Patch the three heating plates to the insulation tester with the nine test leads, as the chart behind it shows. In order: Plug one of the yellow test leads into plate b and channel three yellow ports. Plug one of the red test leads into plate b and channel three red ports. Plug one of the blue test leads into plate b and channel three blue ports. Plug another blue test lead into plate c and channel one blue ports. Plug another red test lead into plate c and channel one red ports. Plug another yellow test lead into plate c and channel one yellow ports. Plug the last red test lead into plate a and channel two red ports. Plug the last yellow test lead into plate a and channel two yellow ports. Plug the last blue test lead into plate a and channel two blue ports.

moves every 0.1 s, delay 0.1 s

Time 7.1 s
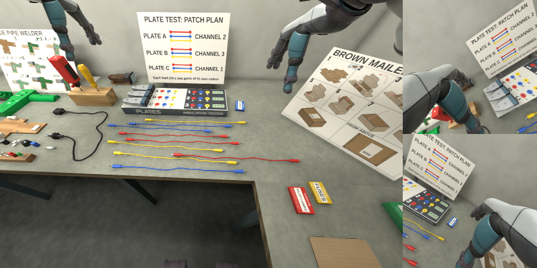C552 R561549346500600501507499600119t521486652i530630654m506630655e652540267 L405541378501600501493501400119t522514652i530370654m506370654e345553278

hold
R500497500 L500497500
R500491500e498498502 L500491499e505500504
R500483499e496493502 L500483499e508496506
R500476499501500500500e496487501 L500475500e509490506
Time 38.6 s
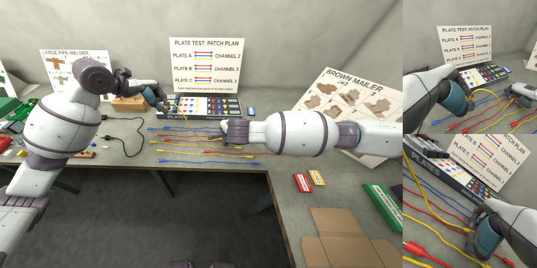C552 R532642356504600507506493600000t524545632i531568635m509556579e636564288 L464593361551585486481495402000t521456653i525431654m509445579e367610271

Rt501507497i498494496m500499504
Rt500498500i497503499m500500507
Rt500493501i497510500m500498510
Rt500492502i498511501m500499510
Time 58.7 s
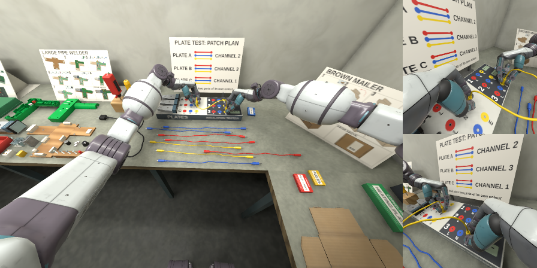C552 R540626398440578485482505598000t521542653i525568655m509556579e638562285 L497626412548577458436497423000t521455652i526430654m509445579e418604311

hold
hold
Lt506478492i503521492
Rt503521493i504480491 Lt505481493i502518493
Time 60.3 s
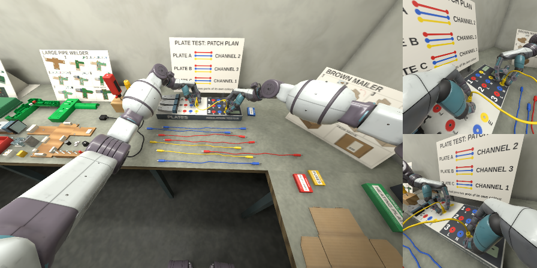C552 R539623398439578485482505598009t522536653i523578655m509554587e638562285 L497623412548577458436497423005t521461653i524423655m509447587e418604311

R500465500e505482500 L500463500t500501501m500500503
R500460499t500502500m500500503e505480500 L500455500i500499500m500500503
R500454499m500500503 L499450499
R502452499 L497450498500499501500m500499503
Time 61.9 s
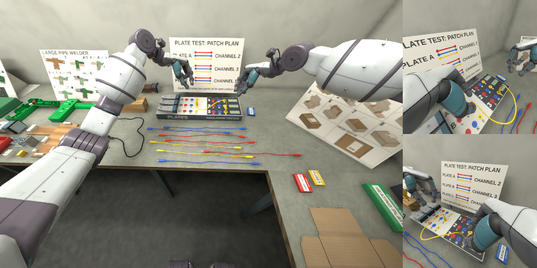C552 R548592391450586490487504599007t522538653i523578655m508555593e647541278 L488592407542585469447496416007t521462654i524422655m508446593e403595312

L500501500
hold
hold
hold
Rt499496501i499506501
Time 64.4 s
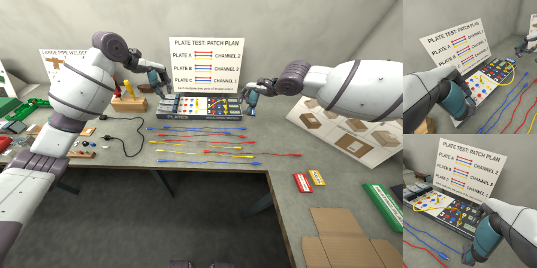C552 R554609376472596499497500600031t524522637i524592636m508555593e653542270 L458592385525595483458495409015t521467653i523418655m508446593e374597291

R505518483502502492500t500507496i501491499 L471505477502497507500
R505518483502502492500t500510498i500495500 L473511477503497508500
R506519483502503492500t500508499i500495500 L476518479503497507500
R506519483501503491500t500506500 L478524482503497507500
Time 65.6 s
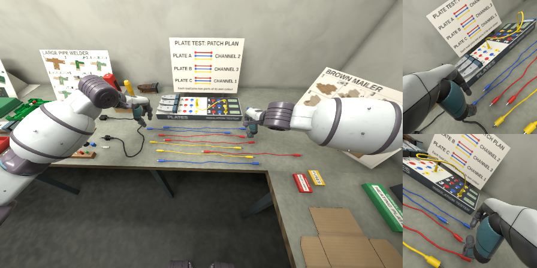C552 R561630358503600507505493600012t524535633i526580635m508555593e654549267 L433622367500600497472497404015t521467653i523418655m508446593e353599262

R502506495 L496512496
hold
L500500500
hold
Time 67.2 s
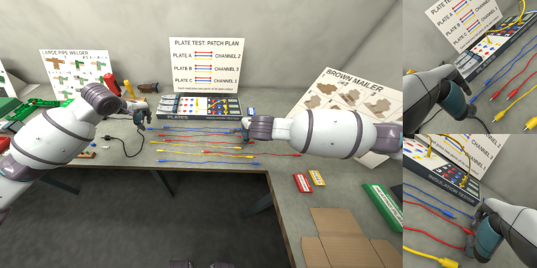C552 R557643358505600506521493597012t524536633i526580635m508555593e647557275 L432624367499600498472498404015t521467653i523418655m508446593e352599259

hold
hold
hold
Rt500503501i500497500
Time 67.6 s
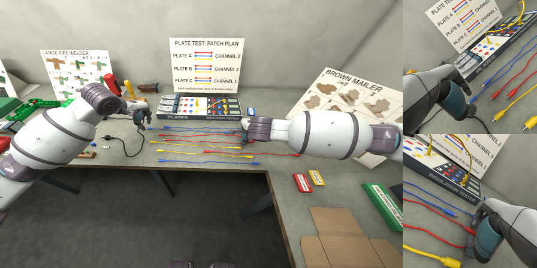C552 R557643358505600506521493597011t524536632i526580635m508555593e647558275 L432624367499600498472498404015t521467653i523418655m508446593e352599260

R501504500t500504501i500496501
Ri500496501
Ri500495500
Ri501495500
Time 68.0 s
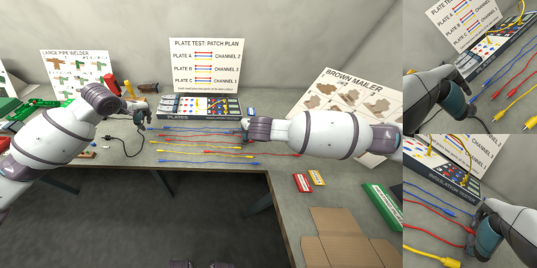C552 R557643358505600506521493597006t524539633i527575635m508555593e647558275 L432624367499600498472498404015t521467653i523418655m508446593e352599260

Rt501503500i501495500
Ri500495500
Rt500503501i500496501
Rt500504501i500496501
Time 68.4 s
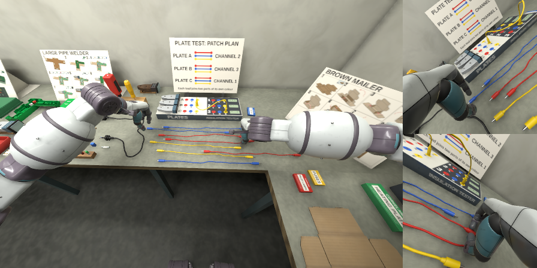C552 R558643358505600506521493597001t524541633i527570635m508555593e647558275 L432624367499600498472498404015t521467653i523418655m508446593e352599260

Rt500500501i500501500
Rt501505498i501495498m500500499
Rt501510495i502490495m501500496
Rt502514494i503486493
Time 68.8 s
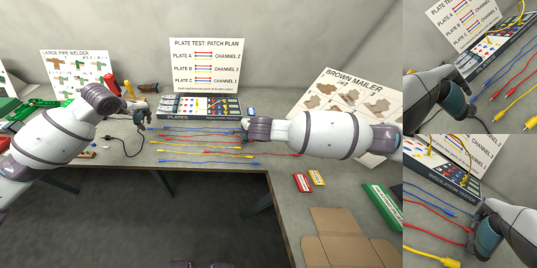C552 R558643358505600506521493597000t524543632i528569634m508555591e647558275 L432624367499600498472498404015t521467653i523418655m508446593e352599260

Ri502488494m500500496
Ri501488494m500500496
Rm500500496
R501504500m500500496
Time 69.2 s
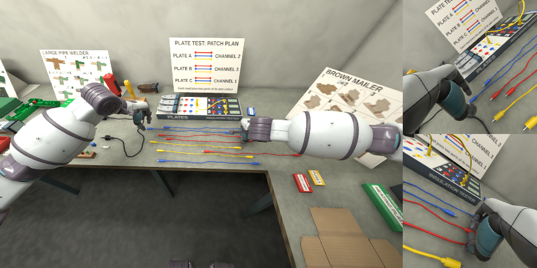C552 R558643358505600506521493597000t523544632i529568635m509555585e647558275 L432623367499600498472498404015t521467653i523418655m508446593e352599260

hold
Rm500500496
hold
R500501500m500500497
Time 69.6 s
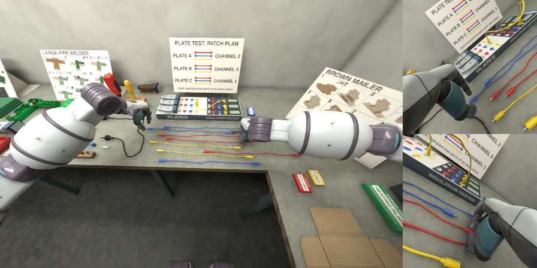C552 R558643358505600506521493597000t523544632i529568635m509555581e647558275 L432623367499600498472498404015t521467653i523418655m508446593e352599260

R500488500m500501498e501491501 L500501500
R497473500e502485502
R488459502500499499500i501487493e498481508 L500501500
R477456502499498500500e491483515
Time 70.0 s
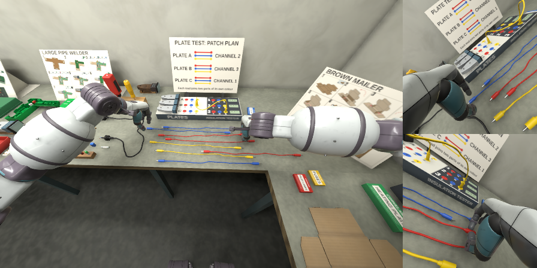C552 R556634358505600506521493597000t523544632i529568635m509556579e647553276 L432624366499600498472498404015t521467653i523418655m508446593e352599259

R469454505500498500500e486483521 L500501500
R465456505500497500500e481482525 L500503500
R463457505500497499500
R463457504499497499500 L500501500
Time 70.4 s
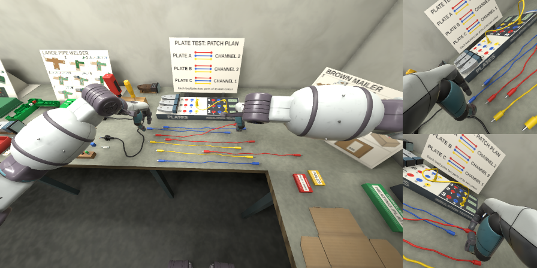C552 R541614361505600507517492598000t523544632i528568636m509556579e641546285 L432624366499600498472498404015t521467653i523418655m508446593e352599259

R463457504499497500500 L500501500
R463457505500497500500e477478525 L500502500
R463458505500497500500
R463456505500497500500 L500501500
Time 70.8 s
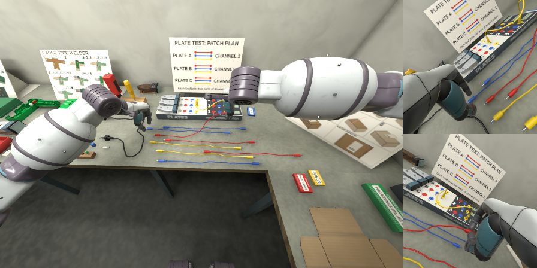C552 R528599362505600507513493599000t523544632i528568636m509556579e632538296 L432625366499600498472498404015t521467653i523418655m508446593e352600259

R464457504 L500501500
R464457505500498500500e470475522
R463457505500497500500 L500502500
R463456505500497500500
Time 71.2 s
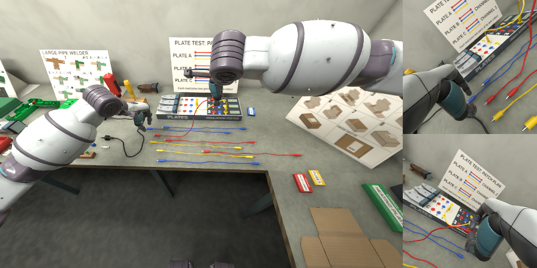C552 R511579365504600507509493599000t523544632i528568636m509556579e621529305 L432626367499600498472498404015t521467653i523418655m508446593e352600259

R464458504500497500500 L500502500
R464459505500497500500e467474516
R466464504 L500501500
R468468503500499500500 L500501499
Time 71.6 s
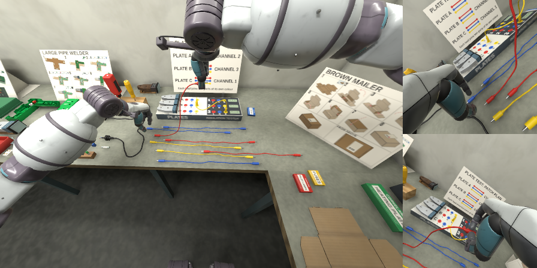C552 R499565367504600507506493600000t523544632i528568636m509556579e608520312 L433626367499600498472498404015t521467653i523418655m508446593e352600259

R471475501 L500502499
R474479501 L501501500
R479482501
R484484501 L501501500
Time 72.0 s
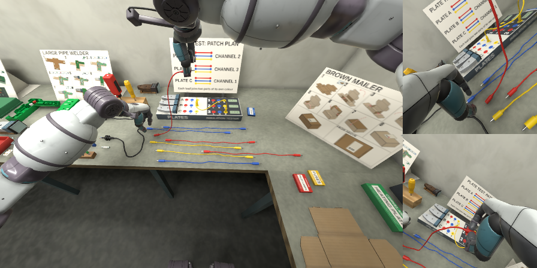C552 R487555367505600506506493600000t523544632i528568636m509556579e598516316 L433627366499600498472498404015t521467653i523418655m508446593e352600259

R488486501e489488502 L500501500
R491488500e491489501
Re497494500
R499497500 L500500500
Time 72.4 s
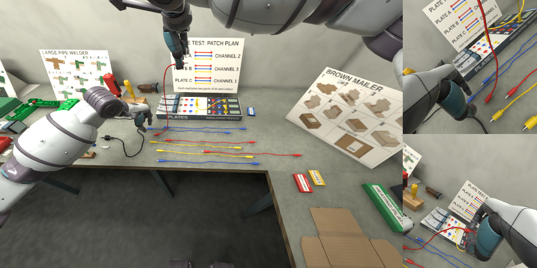C552 R484551367504600506506493600000t523544632i528568636m509556579e594512317 L433627366499600498472498404015t521467653i523418655m508446593e352600259

hold
R500501500
hold
hold
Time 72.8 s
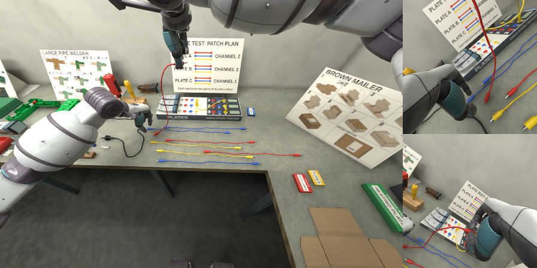C552 R484551368504600506506493600000t523544632i528568636m509556579e594512317 L433627367499600498472498404015t521467653i523418655m508446593e352600259

R500500500
L501500500500499501500
R500499500 L503502498500495502500
R500497500 L507505496499491503500
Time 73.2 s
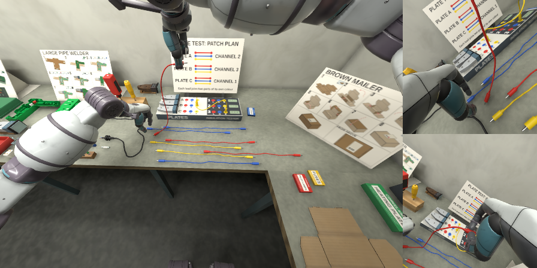C552 R484551368504600506506493600000t523544632i528568636m509556579e594512317 L433628366497600498477497403015t521467653i523418655m508446593e353601259

R500496500 L510508495499487505500
R500496500 L511509495499485506500
R500496500 L513509495499485506500
R500496501 L513509495499487505500
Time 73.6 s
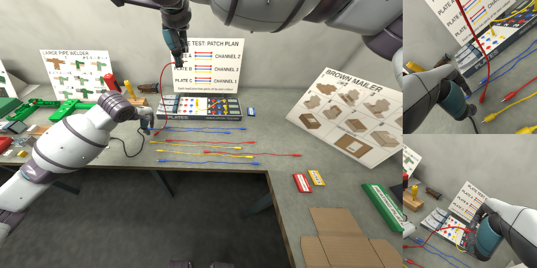C552 R484550368504600506506493600000t523544632i528568636m509556579e594511317 L437631364492600496494495400015t521467653i523418655m508446593e359607263

R500496501 L515510496499491504500
R500497500 L514510498
L510506500e507504507
Le501500504
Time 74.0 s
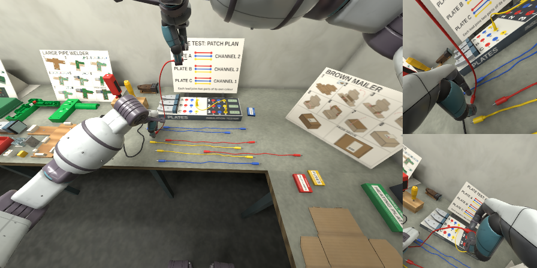C552 R484548368504600506506493600000t523544632i528568636m509556579e594511317 L442634363489599494502494400015t521467653i523418655m508446593e365611266

R500500500 L500500500500499500500
hold
hold
L501501501t500495500i500503500
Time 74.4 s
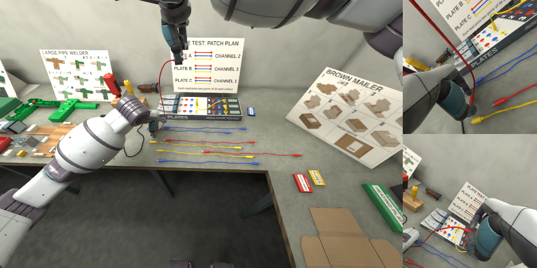C552 R484548368504600506506493600000t523544632i528568636m509556579e594511317 L442634363490599494503494400015t521467653i523418655m508446593e365611266

L501502501t500494500i500504500
L501502501t500494500i500504500
Lt500495500i500504500
Lt500496500i500504500
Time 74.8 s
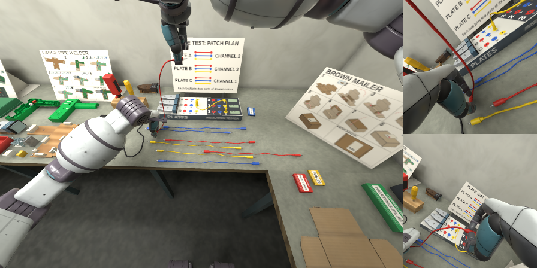C552 R484548368504600506506493600000t523544632i528568636m509556579e594511317 L442635363489599494503494400005t521459653i523423655m508446593e365611267

Lt500496500i500505500
Lt500495500i501505500
Lt500495500i501505500
Lt500499500i500501500
